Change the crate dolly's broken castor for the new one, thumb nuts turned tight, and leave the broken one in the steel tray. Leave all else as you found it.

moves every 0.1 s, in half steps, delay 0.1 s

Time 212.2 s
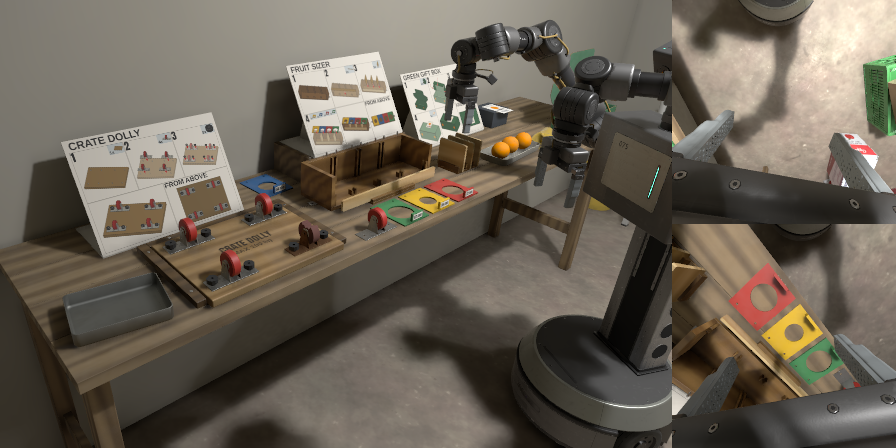C528 R595626640500600500525500403110e654567664 L633635539500600500526500403110e695564521

hold
R500496500 L500496500
R500488500e500490500 L500488500e500490500
R500478500e501476502 L500478500e500476500
R502464499e500462504 L501464502e499464498
R503454501e500456500 L503454501e500456500
R500444500e503452490 L500444500e502450504
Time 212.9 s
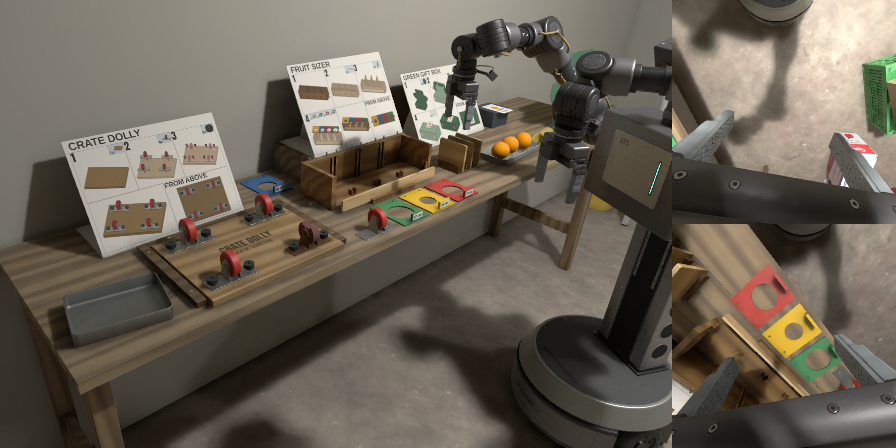C528 R595621640500600500525500403110e654561664 L633629539500600500526500403110e695558521

R500442500e504452488 L500442500e503448507
R499446498e503450490 L500446500e502450504
R500452500e500452500 L502452499e500452500
R500454500e500452500 L500454500e499454498
R500452500e500452500 L500452500e500452500
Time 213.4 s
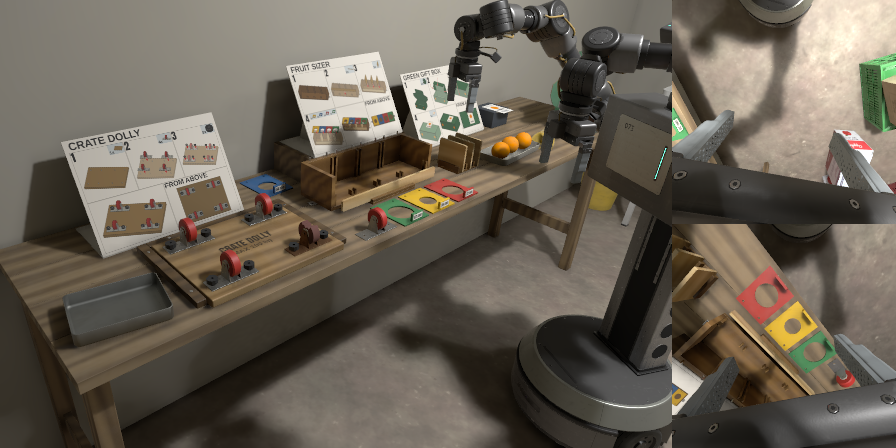C528 R595610640500600500525500403110e655552662 L633618539500600500525500403110e696549522

R500450500e501452497 L500452500e501452502
R500452500e498454501 L500454500e500452500
R500452500e499452503 L500452500e500452500
R501454502e499452503 L500452500e499452498
R500452500e500452500 L500450500e500452500
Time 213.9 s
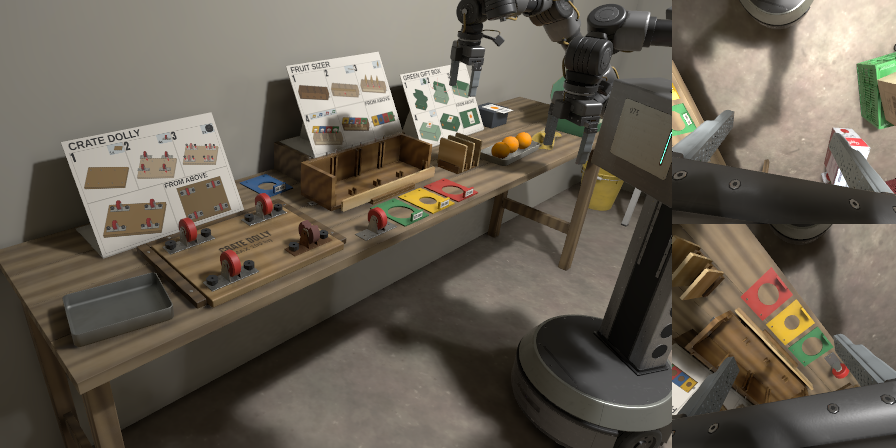C528 R595598640500600500525500403110e654540662 L633607539500600500526500403110e696537522

R500452500e500452500 L500452500e500452500
R500448500e501450497 L500450500e500450500
R500450500e500450500 L502450499e500450500
R502450499e501452502 L502452499e499452498
R502452499e499452503 L500452500e500452500
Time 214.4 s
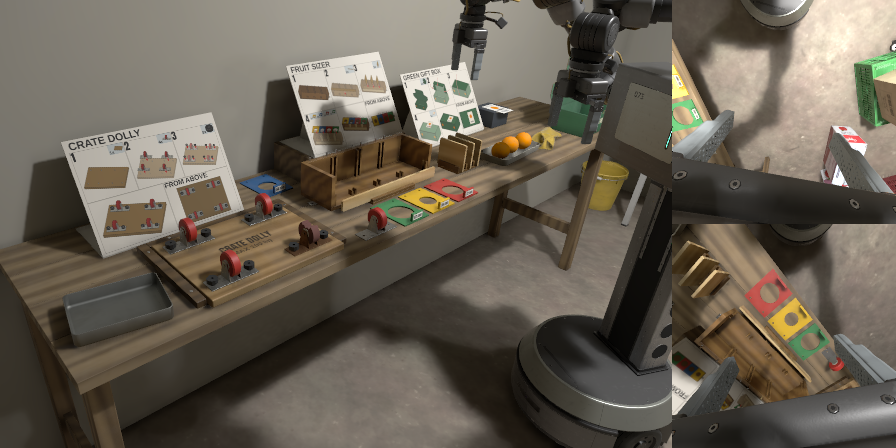C528 R595587640500600500525500403110e655528662 L633595539500600500526500403110e696525522

R501452502e500452500 L500452500e500452500
R500456500e499454503 L500454500e499454498
R500464500e496456510 L500464500e497458493
R500476500e495466515 L500476500e497468493
Re496482510
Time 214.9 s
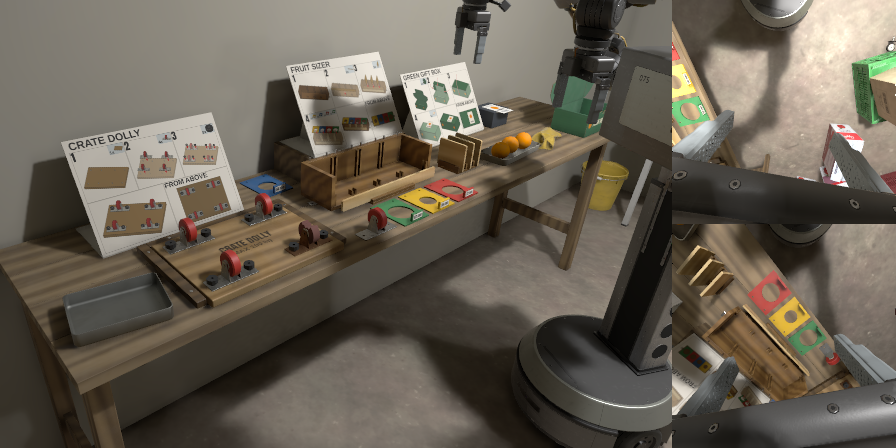C528 R595576640500600500525500403110e654517663 L633584539500600500526500403110e695514522

R500496500
hold
hold
hold
hold
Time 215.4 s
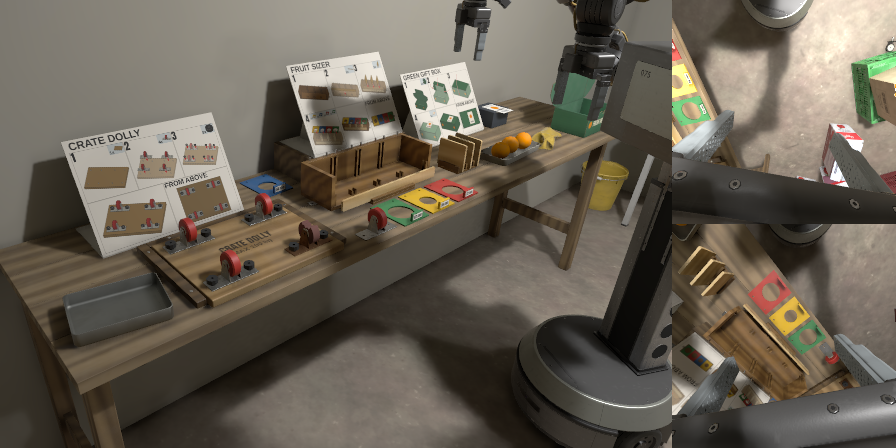C528 R595575640500600500525500403110e654515664 L633583539500600500526500403110e695512521

B502500501
B507500504
B513500507
B519500510
B524500513
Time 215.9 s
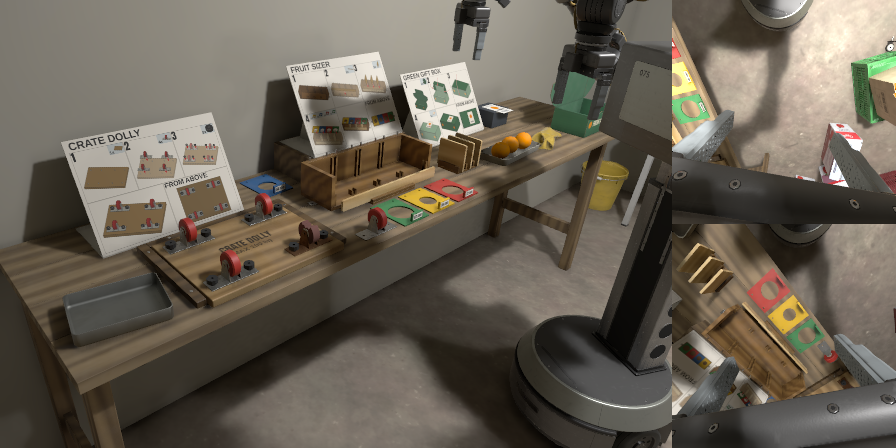C528 R593574638500600500526500404110e651515662 L632582538500600500526500404110e694512520

B529500516
B534501518
B540501521
L499500498 B544501523
B549501525
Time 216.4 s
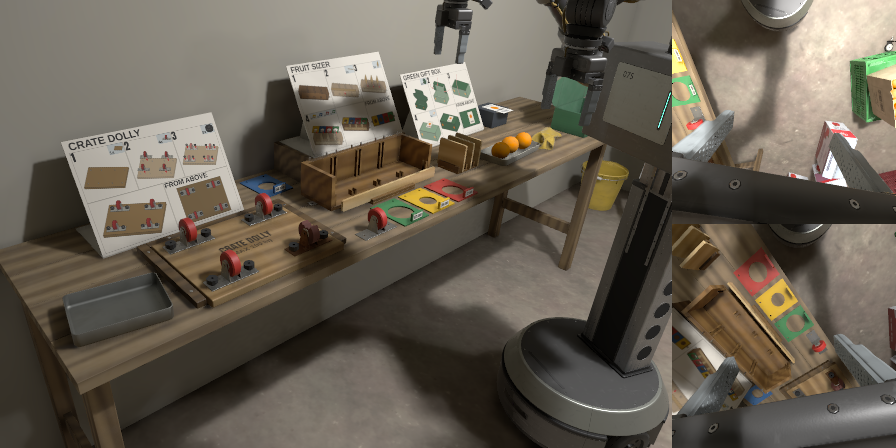C528 R576574624500600500532500405110e633515652 L621582526500600500532500405110e684512512

R497502497 B554501528
B558502530
L498502496 B560502532
B564502533
B568502533
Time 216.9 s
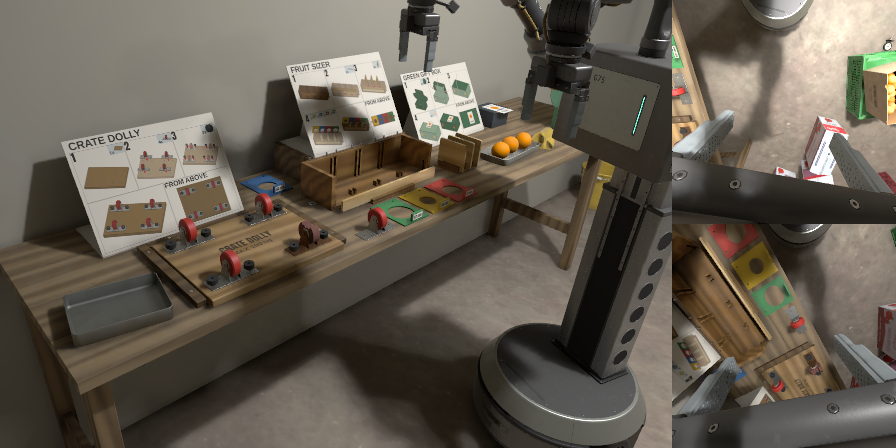C528 R549575597500600500542500409110e603515631 L604583505500600500542500409110e669512497

B569502535
B571502537
B574503539
B575503540
B576503539
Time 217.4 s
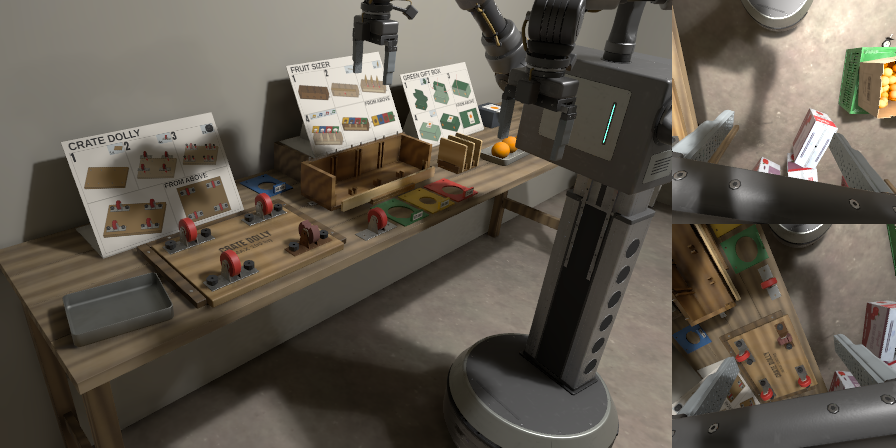C528 R519574560500600500553500415110e568515600 L585583475500600500553500415110e651512476

L501500497 B576503538
B577503540
B575503538
B576503538
B574503538
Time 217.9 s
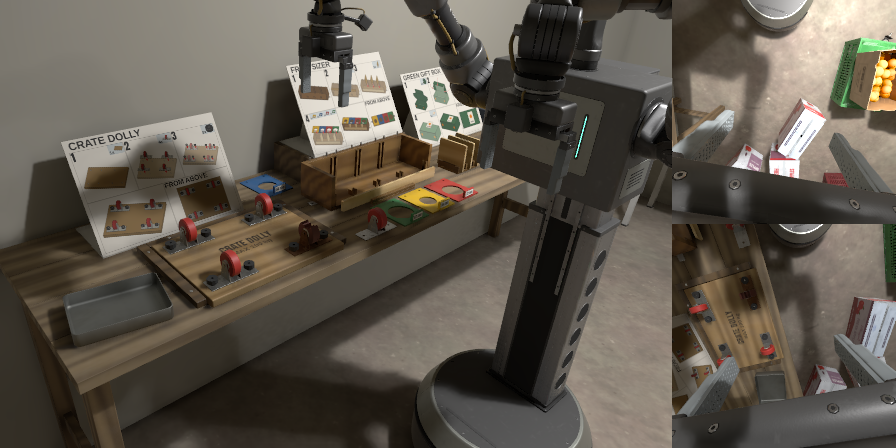C528 R492575514500600500565500424110e535515561 L570583440500600500565500424110e634512450

B572503537
B569503535
B568502534
B565502533
B561502531
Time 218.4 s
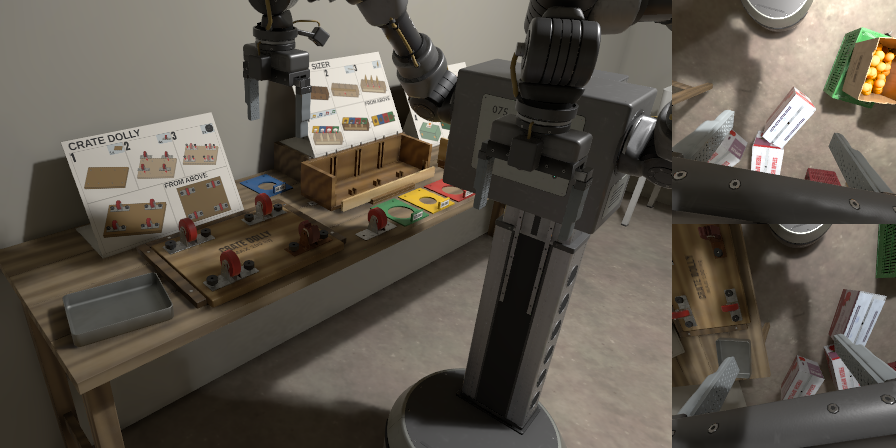C528 R473574469500600500574500433110e510515521 L561583405500600500574500433110e623512424

B558502531
B554502527
B550502525
B544501522
B539501519
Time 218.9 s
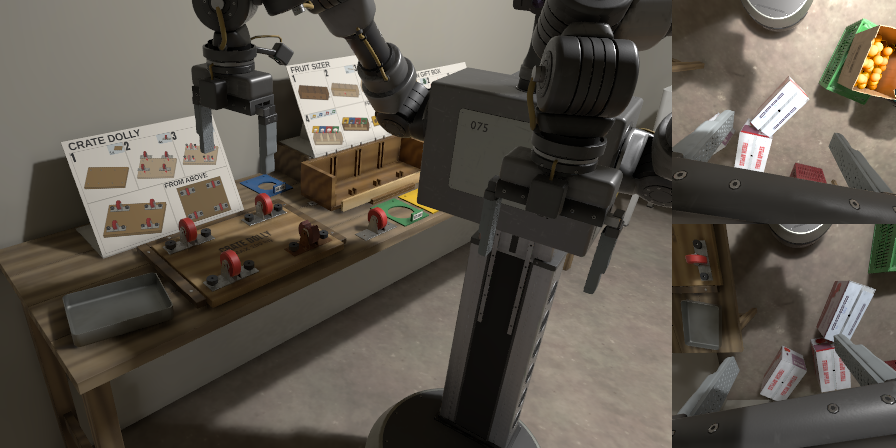C528 R463575430500600500581500441110e493515487 L556583377500600500581500441110e616512402

B535501518
R500498504 L500498504 B529501515
R502498504 B524501511
B519501509
B513501506
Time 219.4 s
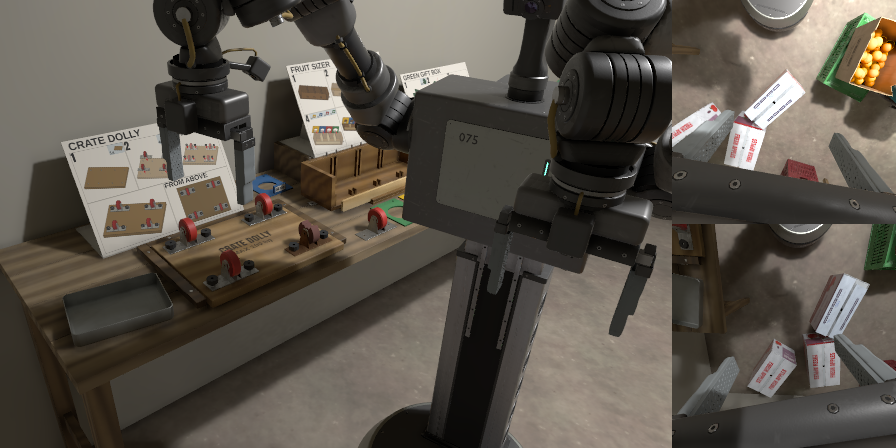C528 R458575408500600500584500446110e485515466 L555583360500600500584500446110e613512390

B507501504
B502501501
B500501497
B500501490
B501501482
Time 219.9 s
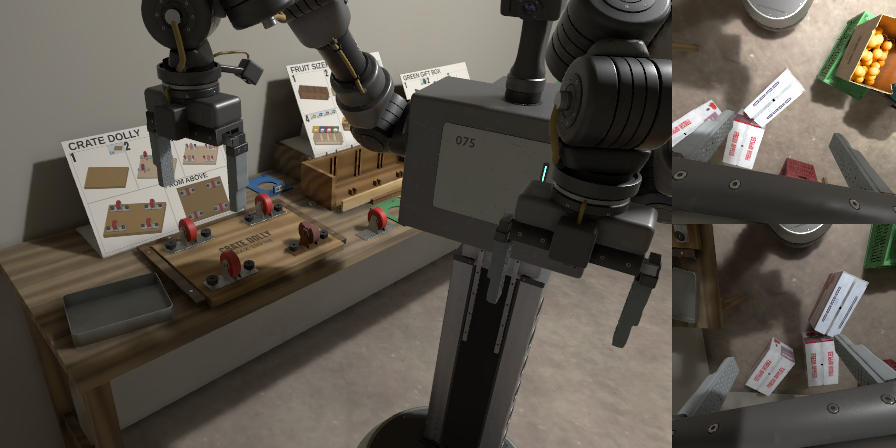C528 R457574405500600500585500447110e483515463 L554583357500600500585500447110e611512387

B501501474
L496500500 B501501466
R497500503 B501501459
L497498503 B502500453
B502500447
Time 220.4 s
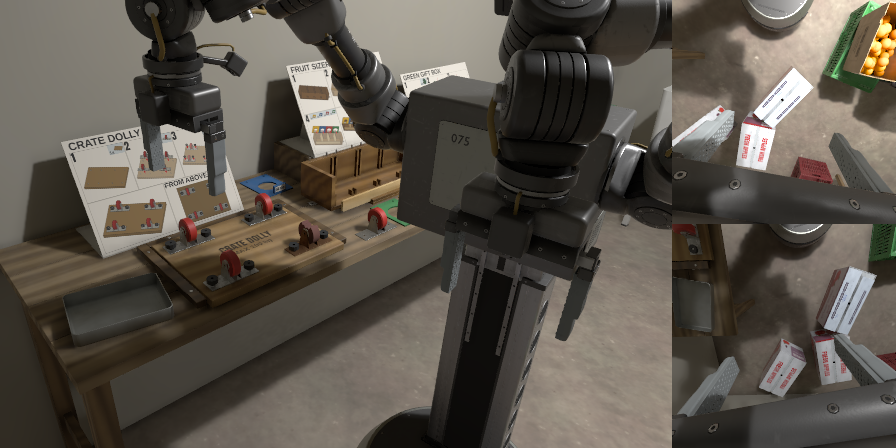C528 R448575418500600500579500438110e481515473 L540583361500600500579500439110e600512385

B503500441
R498500501 B503500436
R499500503 B503500431
B503500426
L500498504 B503500423
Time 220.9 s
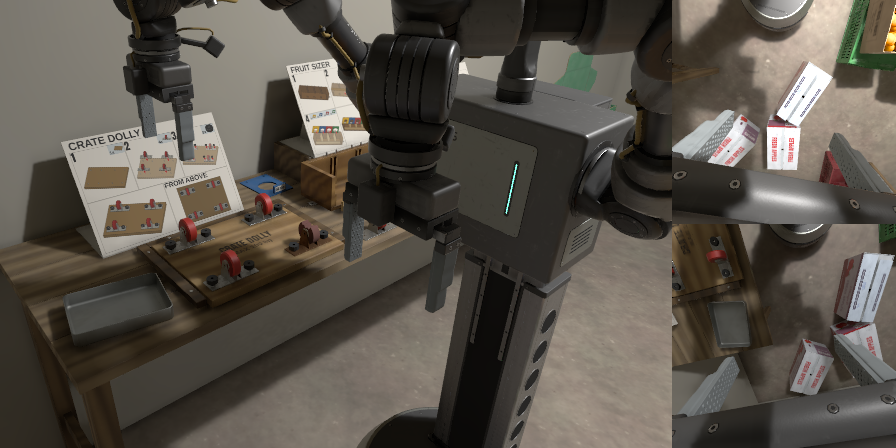C528 R434574449500600500564500423110e478515496 L511583373500600500564500423110e575512384

B503500419
R501500502 B504500416
B504500414
B504500412
B504501410
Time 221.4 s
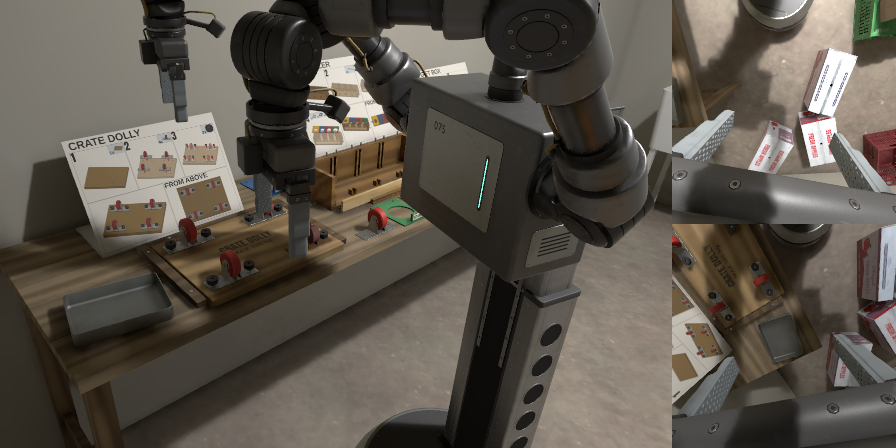C528 R427574494500600500539500408110e482515527 L479583400500600500539500408110e543512391

B504501410
B504501408
R501498502 B504501410
B504501410
B504501413
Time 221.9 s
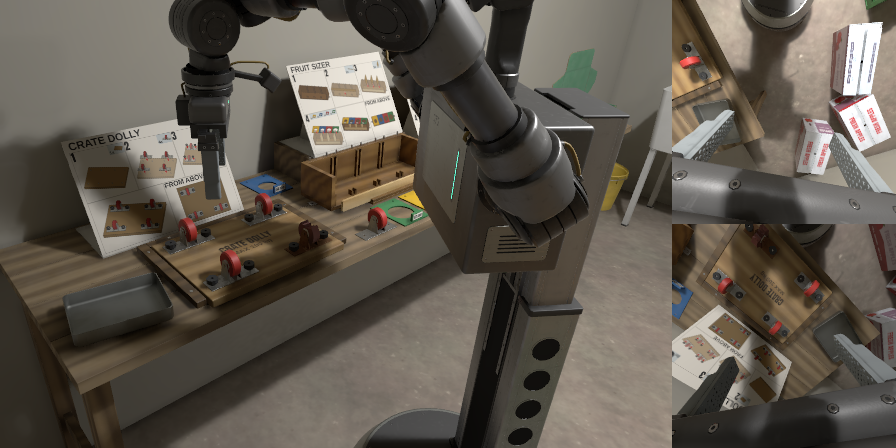C528 R434574544500600500508500400110e497515558 L454583438500600500508500400110e512512410

B504501415
B504501418
R502500499 B504501422
B504501425
B504501429
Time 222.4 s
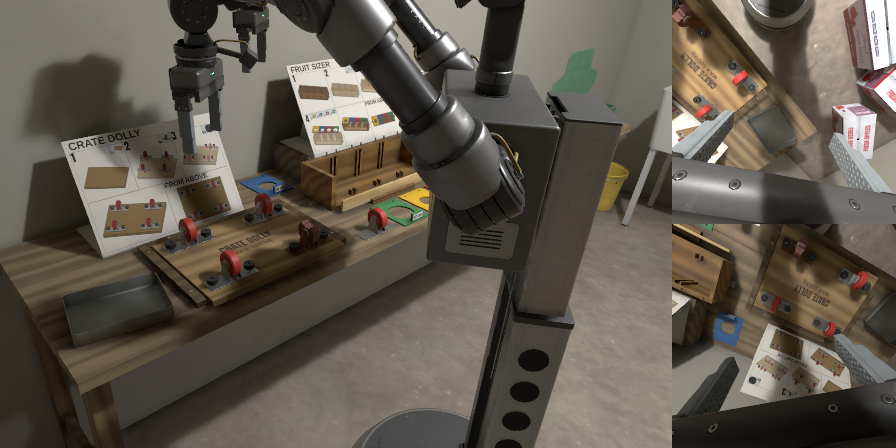C528 R455574586500600500479500402110e518515581 L442583479500600500479500402110e490512434

B503501435
R499498498 B503501441
B503501447
B503501454
R498500496 L498500496 B502501460
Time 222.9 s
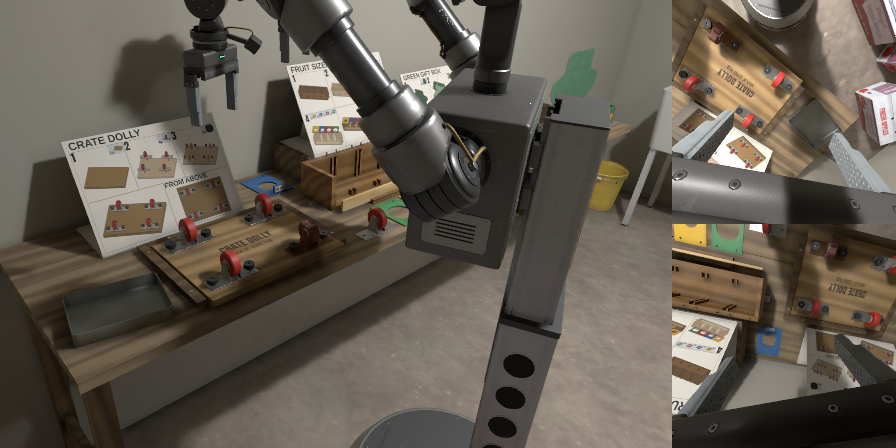C528 R478574613500600500458500409110e538515593 L442582511500600500458500409110e478512457

B502502467
L501500497 B502502475
R498500496 L500500496 B502502481
B502502489
L498500496
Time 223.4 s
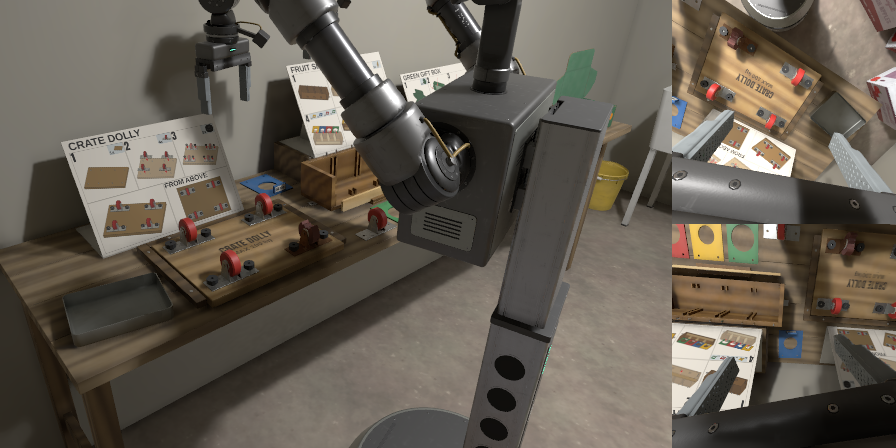C528 R491574624500600500448500415110e549515598 L444583526500600500448500415110e474512469

hold
R499498498
hold
hold
hold
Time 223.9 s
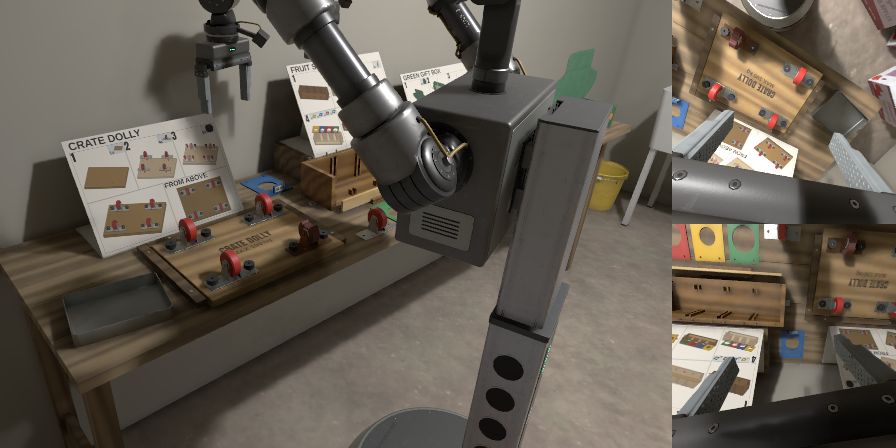C528 R492574624500600500447500415110e549515598 L444583527500600500447500415110e474512469

hold
L505506502500518500460 B500500500
L511514506500538500460
L519524509500564500460
L523530514500580500500
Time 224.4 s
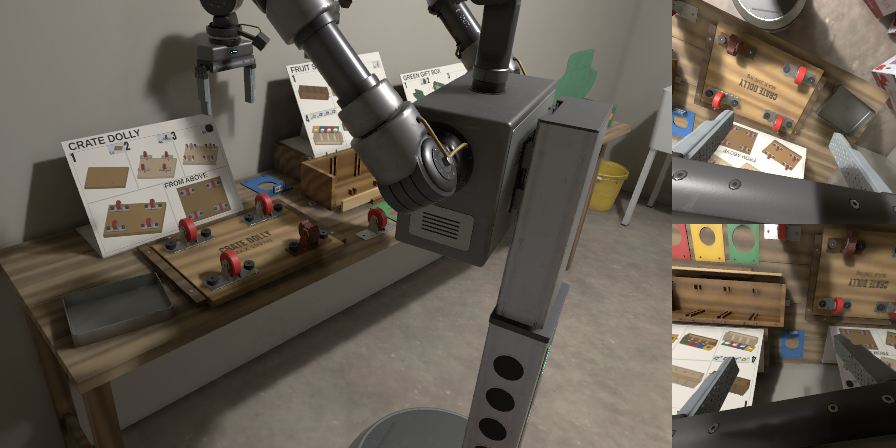C528 R492574624500600500447500415110e549515598 L446584528500600500435500424103e474512469

L524534516500590500460e503498503
L524536516500592500460e500502504
L526534515500592500466e493508505
L527534517500592500500e492510506
L526534515500592500500e499504509
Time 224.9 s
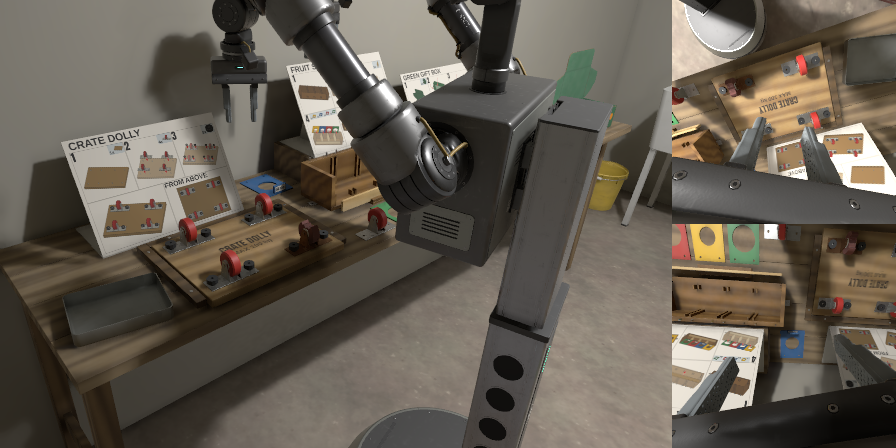C528 R492574624500600500447500415110e549515598 L451592532500600500401500488036e473513470

L526536515500594500500e505500511
L526536515500594500500e505500513
L527534517502592499500e495510513
L527534517500592500500e491512515
L527536517500592500500e496510517
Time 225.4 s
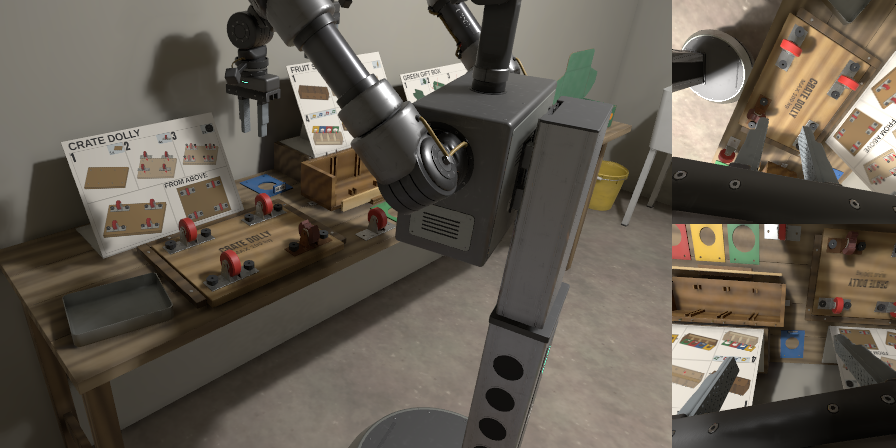C528 R492574624500600500447500415110e549515598 L458601536500600500420500561036e474514473

L526536515500594500500e505504522
L528538516500592500500
L528538516500592500500e494514522
L529538518500592500500
L528538516499592498500
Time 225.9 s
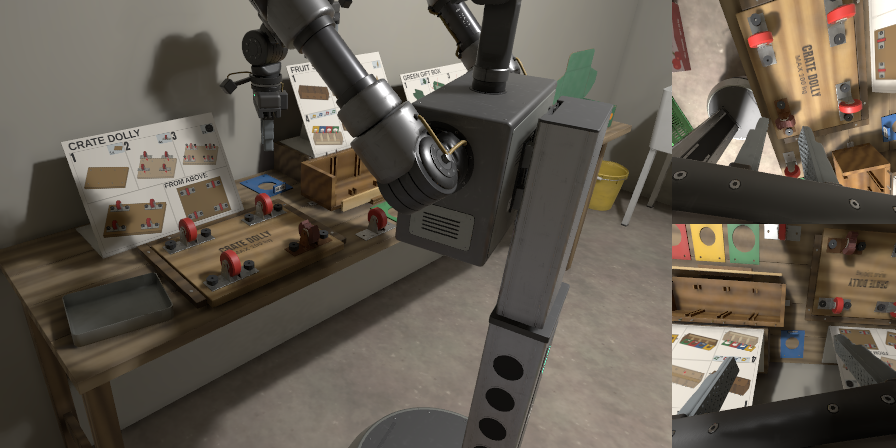C528 R492574624500600500447500415110e549515598 L464610540500600500485500599036e473516478

L529540518500594500500
L528540516500594500500
L529538518502594499500e497518525
L529536518502592499500
L527538519502592499500
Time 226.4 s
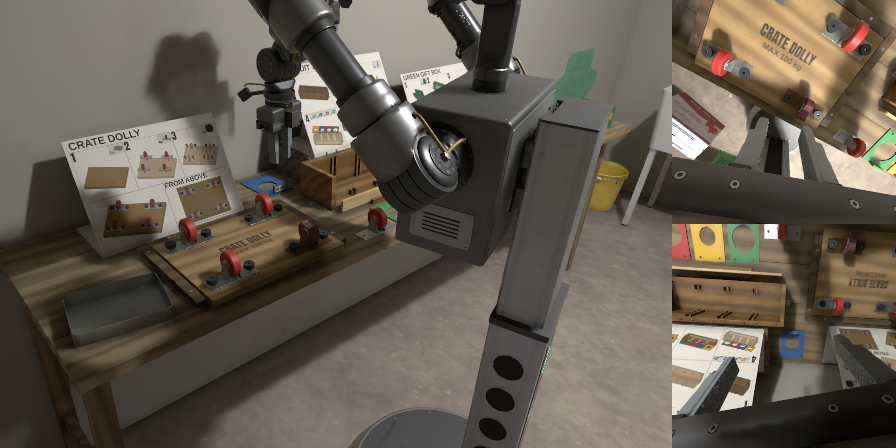C528 R492574624500600500447500415110e549515598 L471619544500600500559500581036e474519485

L527538517500592500500
L528540516500594500500e502520532
L531538518500592500500e500522530
L529538518500592500500e505520533
L529540518500592500500e510518535
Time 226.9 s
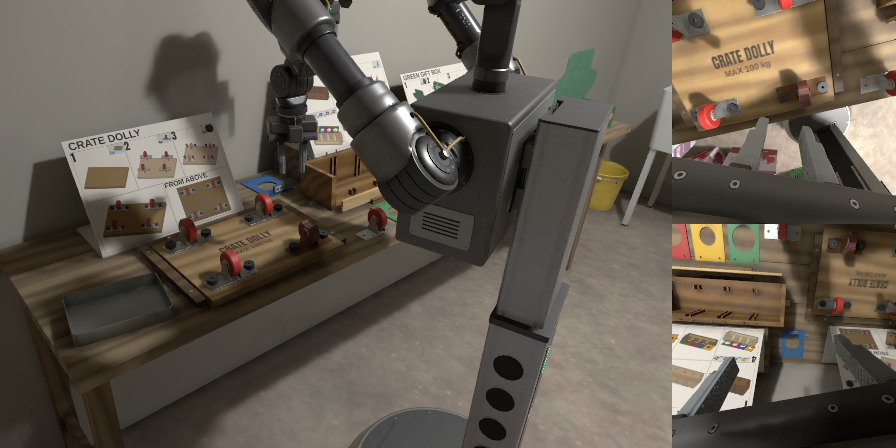C528 R492574624500600500447500415110e549515598 L478629548500600500598500518036e474524492

L529542518500594500500e503526533
L531540518500592500500e503528533
L529540518502592499500e498532531
L529542518502594499500e498536531
L530542520500594500500e495540530
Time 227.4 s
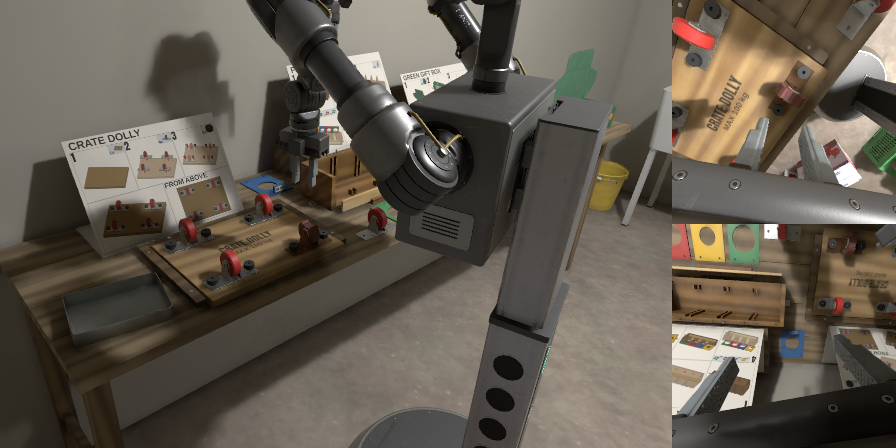C528 R492574624500600500447500415110e549515598 L484638553500600500584500445036e476530501

L530542520500594500500e498540533
L532540519500594500500e501538534
L532540519500594500500e498542531
L531540518500592500500e495550530
L527540517500586500500e495546526
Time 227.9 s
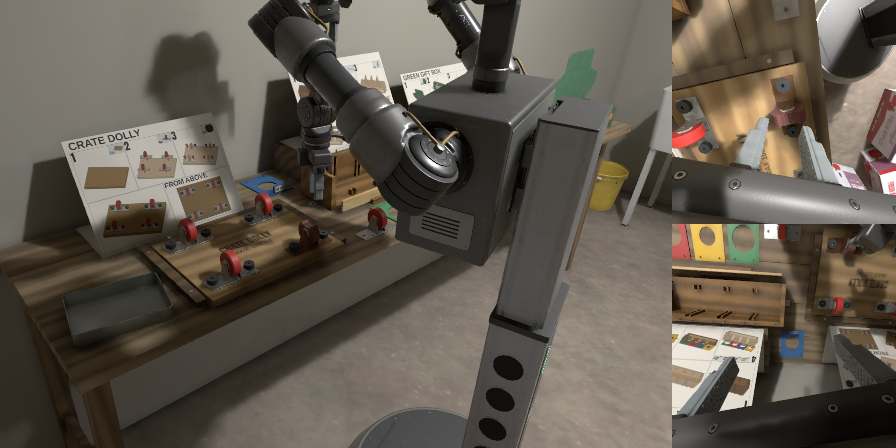C528 R492574624500600500447500415110e549515598 L492648557500600500521500402036e476539509

L526536515500580500500
L520528511500562500500
L514518507500542500500
L508508503502522499500
hold
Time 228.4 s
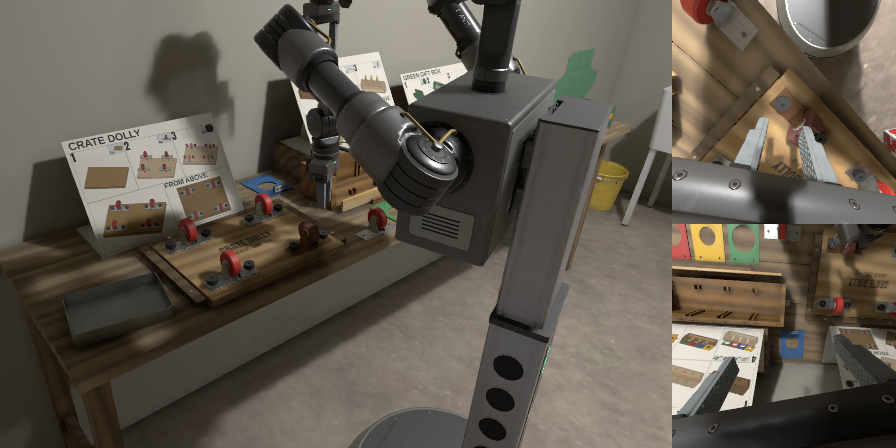C528 R492574624500600500447500415110e549515598 L497655560500600499469500405036e477546514

hold
L498500501
hold
hold
L502522499498500501497e492526506
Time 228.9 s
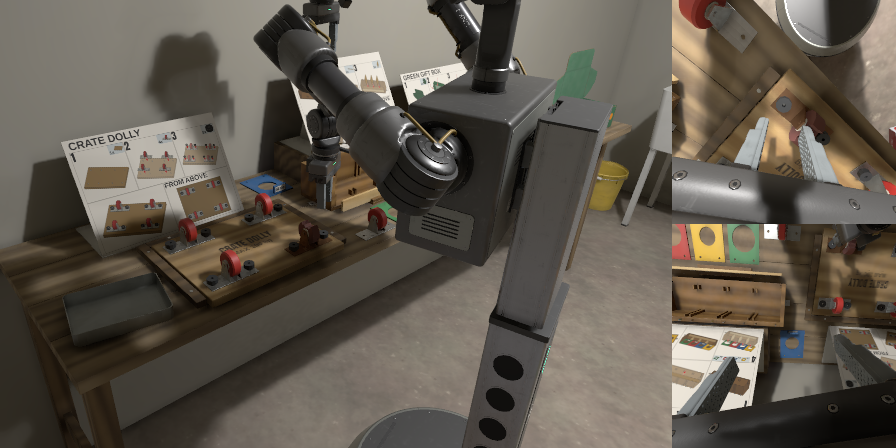C528 R492574624500600500447500415110e549515598 L497655560500600500467500405036e477546515

L500548500e484554513
L500576500500500500500e482574518
L498588501e476590516
L500582500e482584514
L502564499
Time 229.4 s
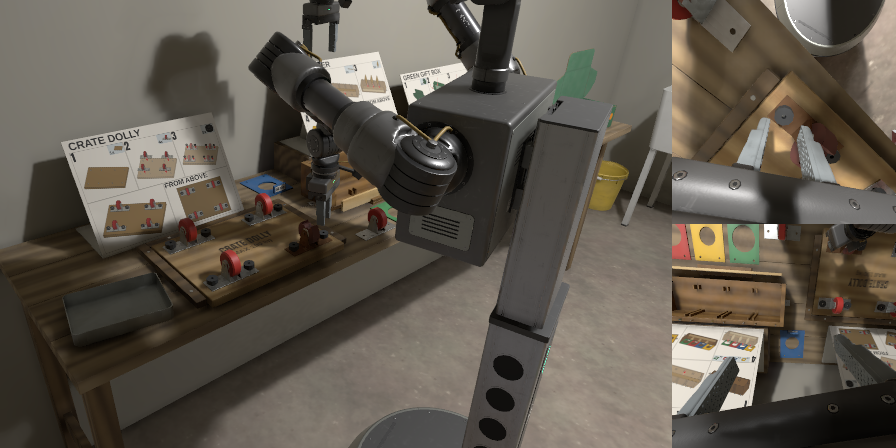C528 R492574624500600500447500415110e549515598 L497670561500600500468500405033e474559517

L500548500
L502538499
L500522500
hold
hold
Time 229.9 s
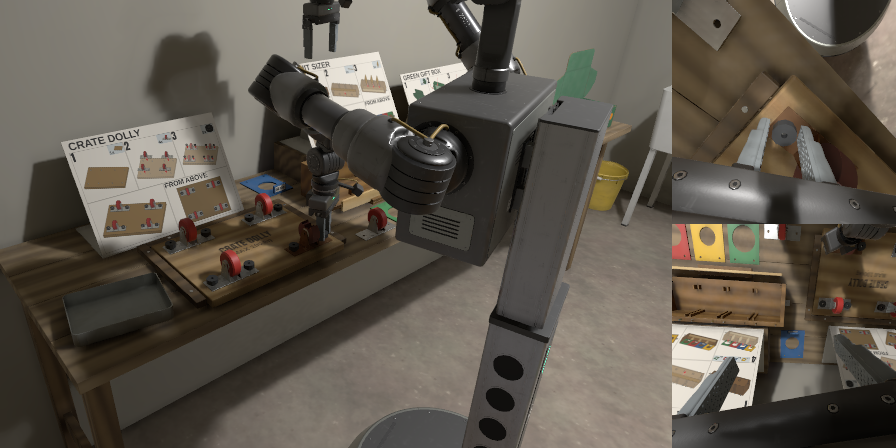C528 R492574624500600500447500415110e549515598 L497679561500600500468500405033e473570519

L501498497500500500485
hold
L500500500
hold
hold
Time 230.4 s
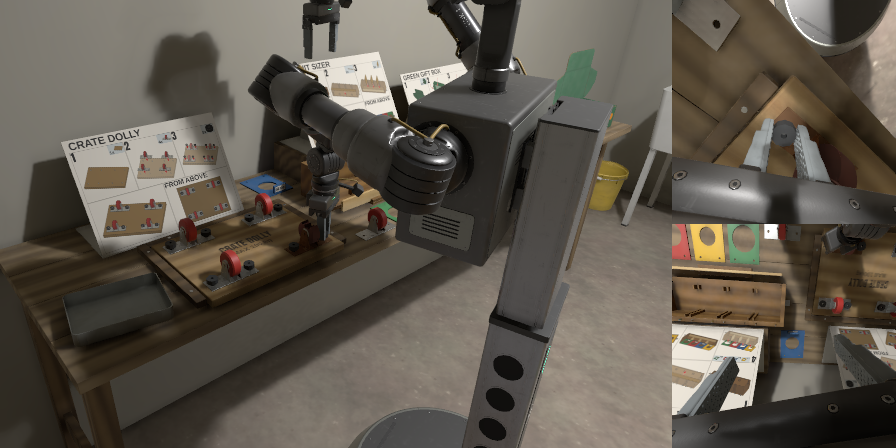C528 R492574624500600500447500415110e549515598 L497679560500600500467500405025e473570519

hold
L500500500500452500500e480532489
L498500501500402500500
L498500501500368500500
L498500501500364500500
L498500501500362500500
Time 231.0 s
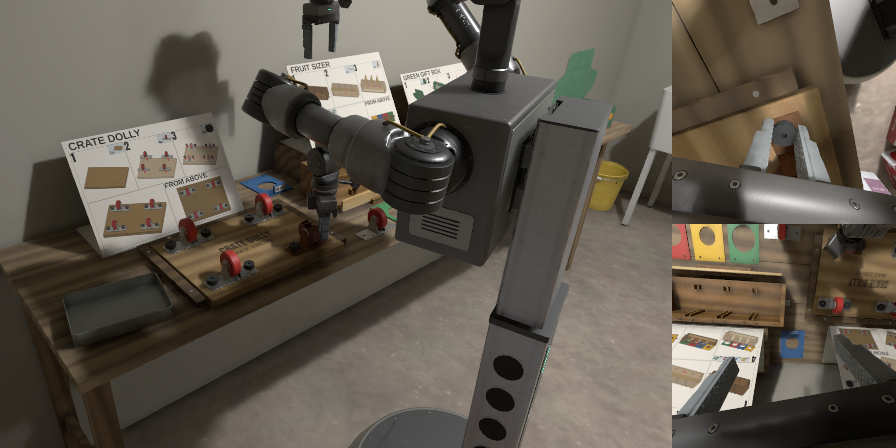C528 R492574624500600500447500415110e549515598 L497679561500600500527500404025e469576517

L500500500500364500500
L500500500500366500500e491526493
L499500498500366500500
L499500498500364500500
L499500498500364500500e494520496
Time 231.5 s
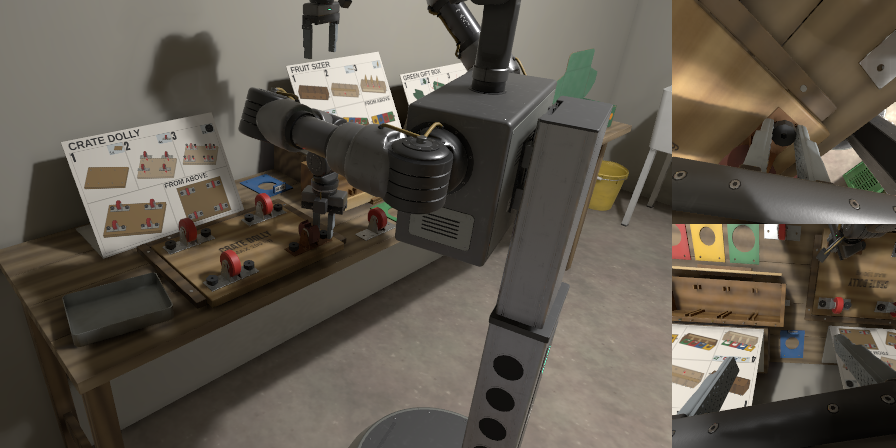C528 R492574624500600500447500415110e549515598 L497679561500600500598500482025e467583515

L499500498500366500500e499500503
L500500500500364500500e502496504
L500500500500364500500e501496502
L500500500500364500500e499502498
L500500500500366500500e501494502
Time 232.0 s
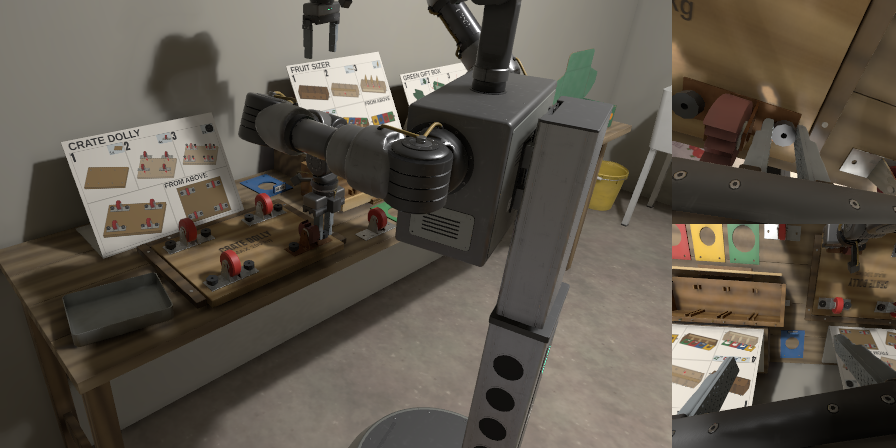C528 R492574624500600500447500415110e549515598 L497679561500600500559500580025e466585515

L500500500500366500500e500498504
L500500500500366500500e500496500
L500500500500366500500e499502503
L500500500500364500500e499502503
L500500500500366500500e499504503
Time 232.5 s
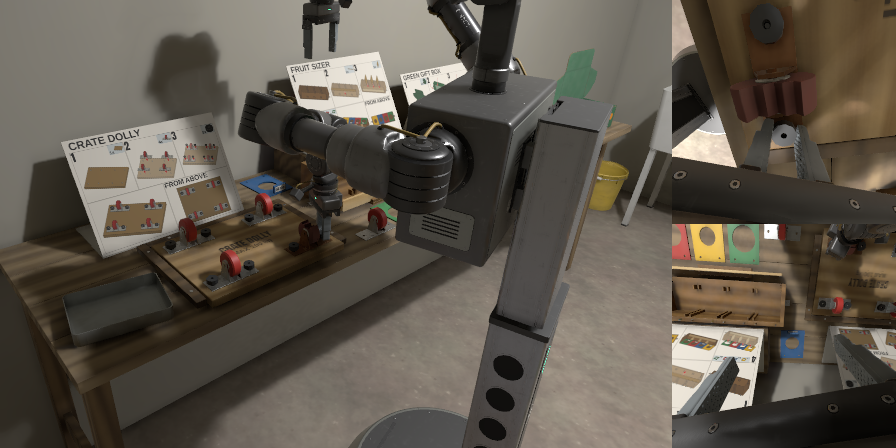C528 R492574624500600500447500415110e549515598 L497679560500600500455500589025e466585515

L500500500500364500500e499502503
L500500500500364500500e501496502
L500500500500366500500e500498500
L500500500500372500500
L500500500500408500500
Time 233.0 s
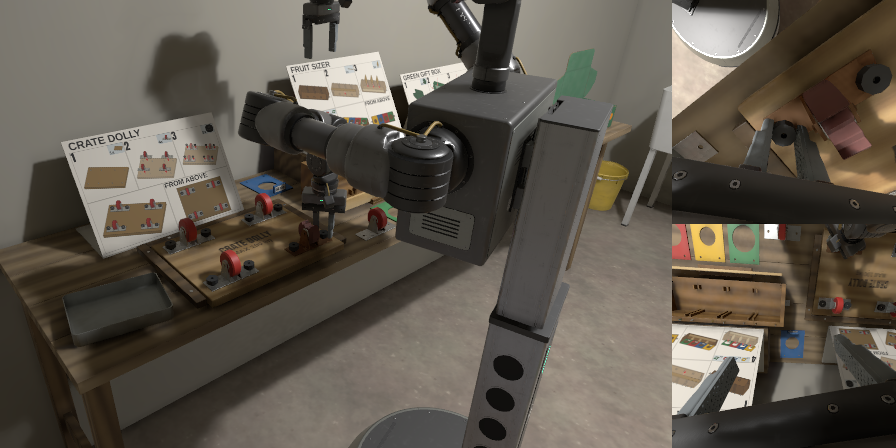C528 R492574624500600500447500415110e549515598 L497679560500600500400500499025e466585515

L500500500500450500510
L500500500500482500506
hold
hold
L500500500500508500500
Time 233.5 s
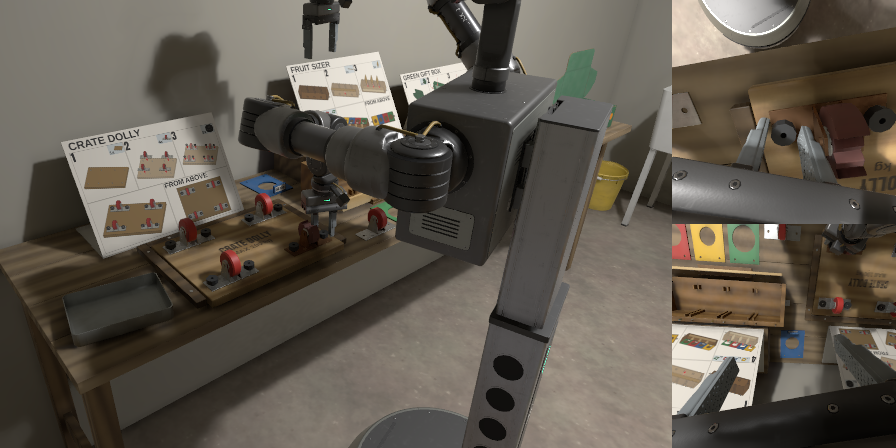C528 R492574624500600500447500415110e549515598 L497679560500600500405500467031e465587514

L500500500500550500500e504480505
L500500500500598500500
L500500500500628500500
L502500499500636500500
L500498500500636500500e510462509
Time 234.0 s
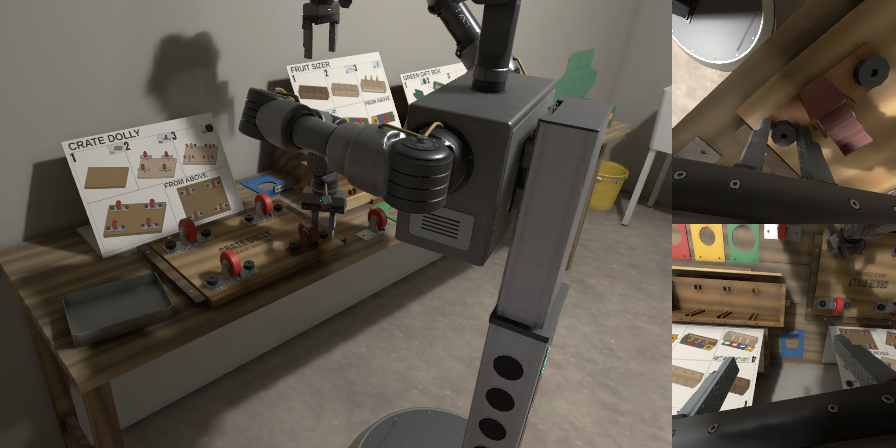C528 R492574624500600500447500415110e549515598 L497679561500600500408500539031e467582516

L500498500500636500500
L500498500500636500500
L500500500500638500500e518464512
L500500500500636500500e512478508
L500500500500636500500e506488504
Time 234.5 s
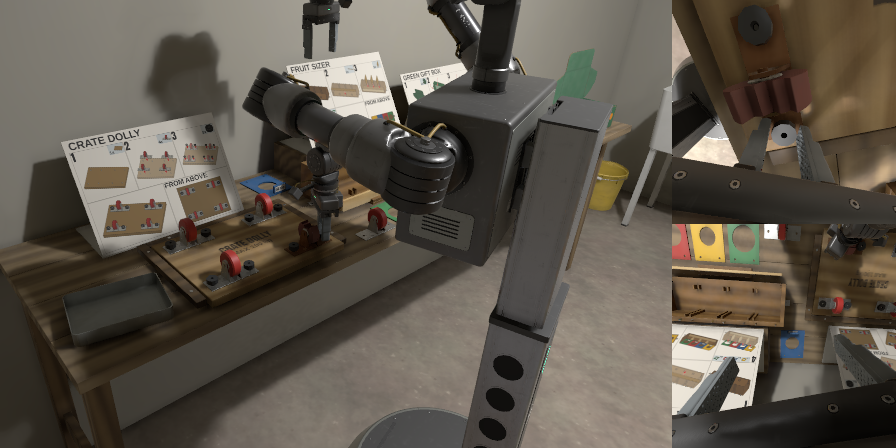C528 R492574624500600500447500415110e549515598 L497679561500600500484500599031e470575518

L500500500500636500500e500502500
L497500499500636500500e497500497
L500500500500636500500e500500500
L500498500500636500500e500498500
L502498499500636500500e500496500
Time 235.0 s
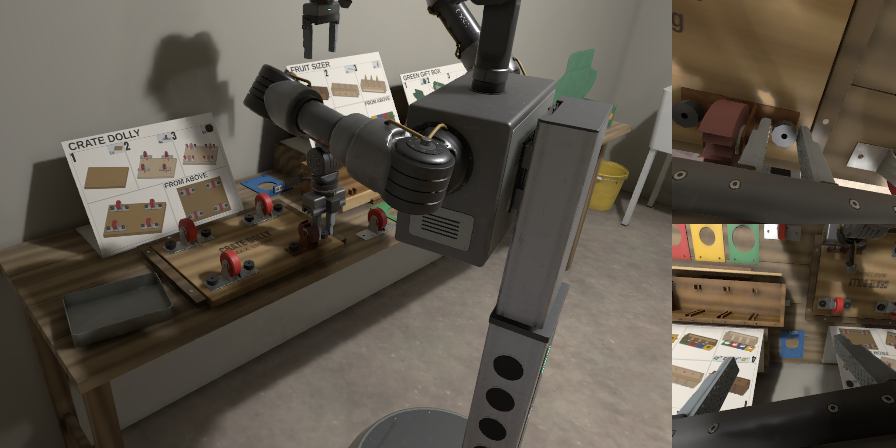C528 R491574624500600500447500415110e549515598 L497679561500600500582500557031e470574518

L500500500500634500500e500500500
L500500500500636500500e500502500
L500500500500636500500e500500500
L500498500500636500500e497498497
L499500498500636500500e503494501
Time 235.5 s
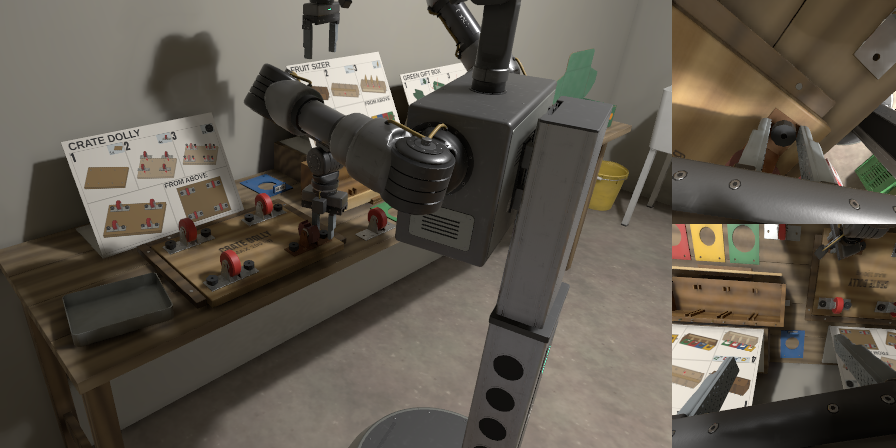C528 R492574624500600500447500415110e549515598 L497679561500600500587500451031e470574518

L502500499500636500500e500502500
L500500500500638500500e497506499
L500500500499636498500e497502499
L500500500500628500489
L500500500500586500500
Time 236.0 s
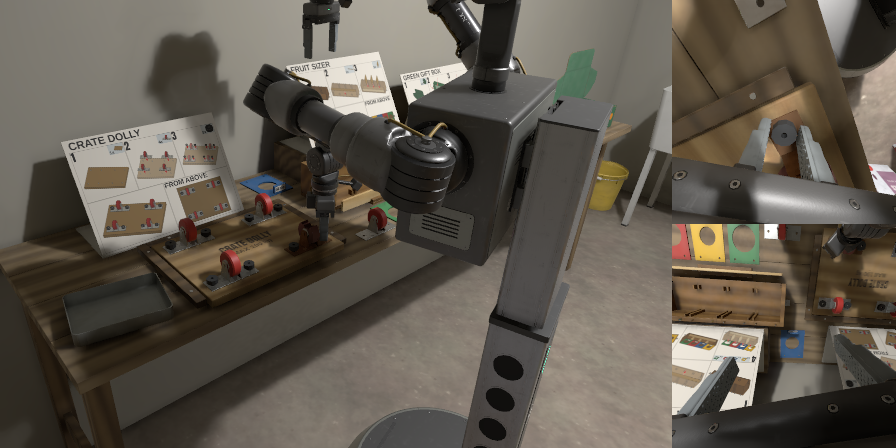C528 R492574624500600500447500415110e549515598 L497679561500600500494500400031e470574518

L502500499500540500500
L500500500
hold
hold
L500500500500450500500
L500500500500400500500
